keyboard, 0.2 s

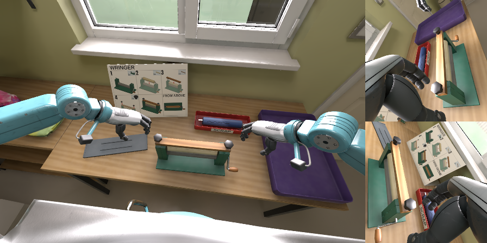R 242 481 251, 0 100 0, -63 0 77, 59, tips 14 10 124, 22 84 125, 4 83 125. L -166 480 293, 0 100 0, -92 0 -39, 58, tips 16 -10 125, 21 -84 126, 4 -83 125. Base. Head 6 54. Camera 1495, 0 81 59, 100 0 0

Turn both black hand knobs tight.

esc
